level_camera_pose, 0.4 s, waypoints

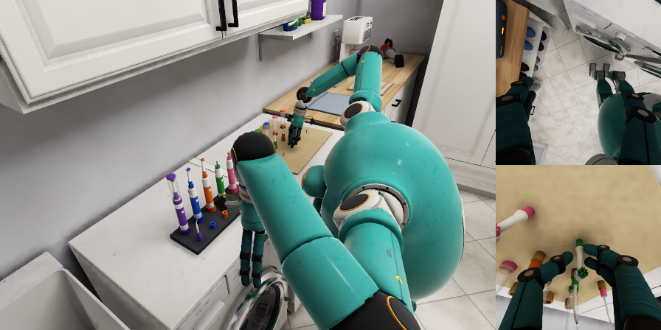R 156 727 1277, -25 97 -1, 11 1 -99, 15, tips 0 -17 145, 12 16 146, -12 16 146. L -11 495 424, 0 100 -1, 27 1 96, 126, tips 0 75 145, 12 -74 147, -12 -74 147. Base. Camera 772, -4 55 83, 100 7 0
R539682569475597499511501401015t500500500i500500500m500500500 L497624356500600499527501596126t500500500i500500500m500500500 B500500500

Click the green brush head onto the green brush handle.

R539682569475597499511501401003t500506500i500493500m500494500
